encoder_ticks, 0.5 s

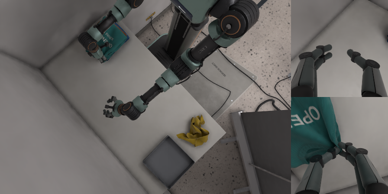R joints 9 -5 78 3 -89 -79, 455 -174 101, -4 13 -99, 19 97 12, 0, tips 0 -6 145, 12 4 146, -12 4 146. L joints 23 -4 59 32 -60 26, 622 80 154, 37 -52 -77, -81 -58 0, 38, tips 0 28 146, 12 -27 146, -12 -27 147. Torso joints 942. Base. Camera 512 272 1322, -7 -7 -99, -74 67 0
2150,1995,2936,2083,1031,1153,0,0,-6,145,12,4,146,-12,4,146,2314,2003,2714,2415,1363,2339,38,0,28,146,12,-27,146,-12,-27,147,942,0,0,2048

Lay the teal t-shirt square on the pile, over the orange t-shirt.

2144,1996,2941,2082,1031,1161,0,0,21,127,12,-18,134,-12,-18,134,2314,2003,2714,2415,1363,2339,38,0,28,146,12,-27,146,-12,-27,147,942,0,0,2048
